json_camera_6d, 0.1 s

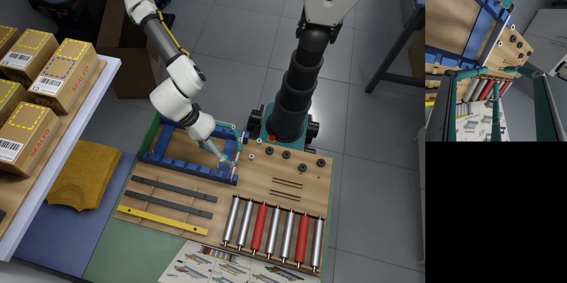R 62 45 946, 59 53 61, 76 -11 -64, 43, tips 0 -28 200, 24 14 200, -24 14 199. Base. Camera 1765, -2 -49 -87
{"arm": {"position": [0.062, 0.045, 0.946], "rotation": [0.269, -0.844, 0.464, 0.763, -0.108, -0.638], "gripper": 0.043, "thumb": [0.000, -0.028, 0.200], "index": [0.024, 0.014, 0.200], "middle": [-0.024, 0.014, 0.199]}, "base": [0.000, 0.000, 0.000]}

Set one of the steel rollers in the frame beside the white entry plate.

{"arm": {"position": [0.063, 0.108, 0.918], "rotation": [0.274, -0.840, 0.468, 0.891, 0.038, -0.452], "gripper": 0.043, "thumb": [0.000, -0.028, 0.200], "index": [0.024, 0.014, 0.200], "middle": [-0.024, 0.013, 0.199]}, "base": [0.000, 0.000, 0.000]}
